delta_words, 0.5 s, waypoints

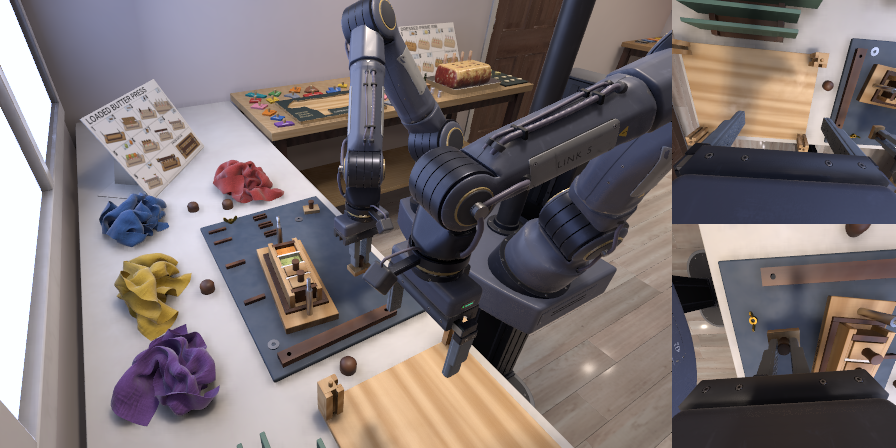R 64 576 673, 2 100 -2, -85 0 -52, 16. L 121 422 344, 0 100 0, -48 0 88, 110. Base. Camera 1486, 1 58 81, 100 -2 0

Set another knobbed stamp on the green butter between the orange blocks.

R left 115 up 36 away 24 tipnear 1 cw 6 close 16 L right 0 tipaway 0 B500500500
